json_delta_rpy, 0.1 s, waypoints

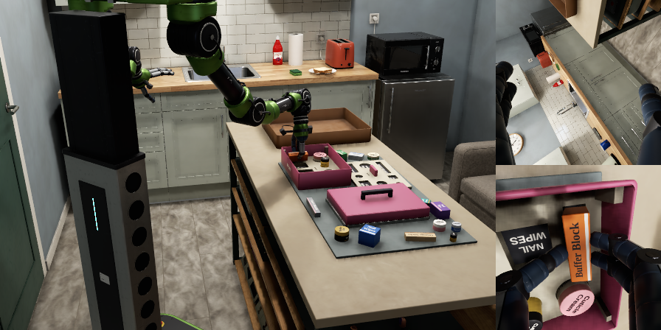R 680 -230 66, 23 22 -95, 66 68 32, 21, tips 0 -19 145, 12 19 146, -12 19 146. L 498 350 315, 89 -10 -45, -36 45 -82, 126, tips 0 75 145, 12 -74 147, -12 -74 147. Base. Camera -1055 -1222 827, 75 54 -38, 58 -82 -2

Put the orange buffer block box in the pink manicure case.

{"right": {"position": {"x": -0.1, "y": -0.1, "z": -6.2}, "rotation": {"roll": 0.0, "pitch": -0.1, "yaw": 0.0}, "grip": 0.05, "thumb": {"thumb_x": 0.0, "thumb_y": 6.9, "thumb_z": -2.0}, "index": {"index_x": 0.0, "index_y": -4.6, "index_z": -1.6}, "middle": {"middle_x": 0.0, "middle_y": -6.6, "middle_z": -1.9}}, "left": {"position": {"x": 0.5, "y": -0.8, "z": 0.0}, "rotation": {"roll": -0.2, "pitch": 0.3, "yaw": 0.4}}, "base": {"forward": 0.0, "left": 0.3, "turn_left": 0.0}}
